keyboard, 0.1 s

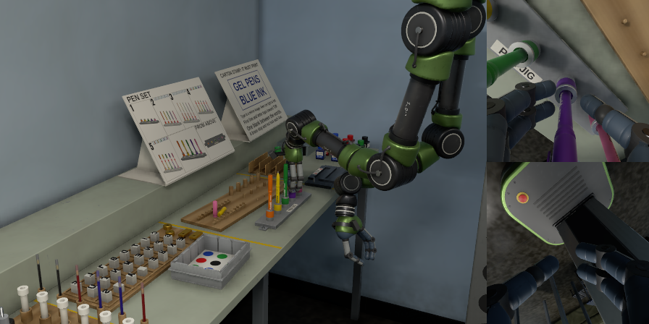R 373 810 1575, 47 87 -16, 77 -31 56, 17, tips 0 -18 145, 12 16 147, -12 16 147. L 158 630 1745, 0 100 1, -23 -1 97, 24, tips 0 21 145, 12 -20 146, -12 -20 146. Base. Camera 1545, 0 30 95, 100 0 0

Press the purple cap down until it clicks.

-
